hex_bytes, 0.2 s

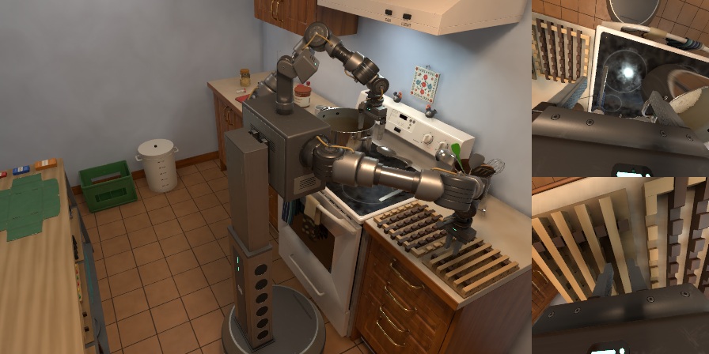R 694 1031 1051, 0 100 0, -45 0 89, 27. L 433 729 1447, 0 100 0, -47 0 88, 110. Base. Camera 2000, -1 55 83, 100 1 0

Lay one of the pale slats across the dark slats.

7748008D8800800800C1B800800800800800800000800800800
